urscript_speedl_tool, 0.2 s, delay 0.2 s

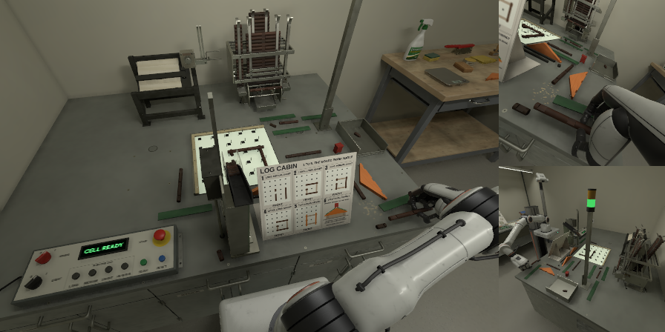R 665 814 500, -21 98 -6, -22 1 98, 2, tips 24 49 154, 26 81 156, 9 62 91, -14 58 81, -31 58 74. Base. Head -12 47. Camera 1642, 0 73 68, 100 0 0

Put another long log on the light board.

speedl(in_tool([0.215, 0.203, -0.020, 0.23, 0.13, 0.05]), a=5)
rq_move(255)
set_thumb([0.000, 0.000, 0.000])
set_index([0.000, 0.000, 0.000])
set_middle([0.000, 0.006, 0.000])
set_ring([0.000, 0.000, 0.000])
set_little([0.000, 0.000, 0.000])
set_base([0.000, 0.000, 0.00])
set_head([0.00, 0.00])
